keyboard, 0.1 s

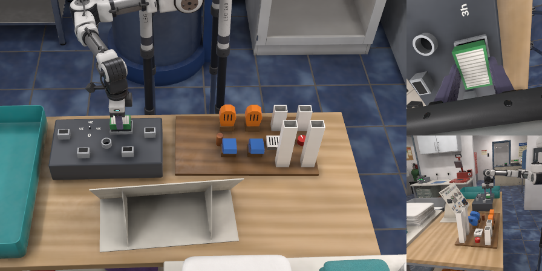R -233 1411 1272, 0 100 0, -5 0 100, 43. Base. Camera 1541, 2 76 65, 100 -3 0

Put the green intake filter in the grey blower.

> f2 x10
